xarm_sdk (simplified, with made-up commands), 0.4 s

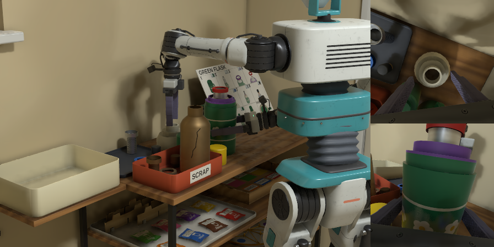R 470 174 94, 44 88 -18, 89 -45 0, 123. L 594 297 108, 0 0 -100, 84 -55 0, 95. Base. Camera -1477 1136 725, 88 -38 -27, -40 -92 0
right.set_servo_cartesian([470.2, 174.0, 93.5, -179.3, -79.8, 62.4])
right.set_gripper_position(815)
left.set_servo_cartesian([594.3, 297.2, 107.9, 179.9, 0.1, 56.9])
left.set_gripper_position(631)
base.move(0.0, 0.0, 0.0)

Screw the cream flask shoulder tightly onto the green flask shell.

right.set_servo_cartesian([470.0, 173.9, 93.8, -179.1, -79.8, 62.3])
right.set_gripper_position(747)
left.set_servo_cartesian([594.5, 296.2, 70.3, 179.9, 0.1, 56.9])
base.move(0.0, 0.1, 0.0)
